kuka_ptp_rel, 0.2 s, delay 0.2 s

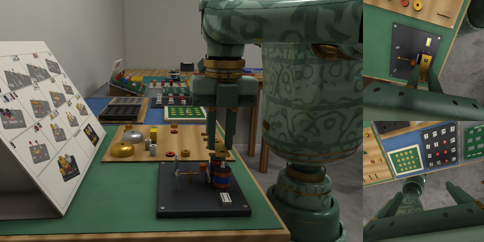R joints 131 58 -79 123 -110 144 -163, 331 -244 303, 0 0 -100, 0 -100 0, 110. L joints 117 83 -108 121 -122 108 -86, 386 395 85, 0 -1 -100, -100 -2 0, 21. Torso joints 295. Base. Camera 488 893 266, -6 -96 -27, -100 6 1

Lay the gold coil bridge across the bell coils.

R: PTP_REL {A1 -0.01, A2 0.02, A3 -0.05, A4 -0.04, A5 -0.03, A6 -0.02, A7 -0.06}
L: PTP_REL {A1 -0.05, A2 0.11, A3 0.01, A4 -0.18, A5 0.10, A6 -0.07, A7 -0.39}
L: GRIP(16.1)
